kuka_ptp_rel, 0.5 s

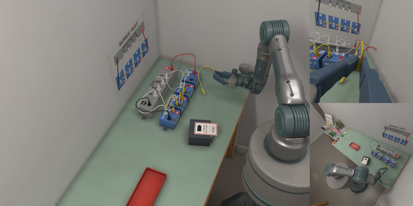R joints 54 67 111 128 79 5, 532 -371 143, 98 -4 -17, -5 -100 -6, 8. Torso joints 312. Camera -12 893 1447, 41 -52 -75, -83 -56 -7

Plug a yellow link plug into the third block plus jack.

PTP_REL {A1 -10.68, A2 9.22, A3 -14.55, A4 1.67, A5 4.53, A6 0.57}
GRIP(7.8)
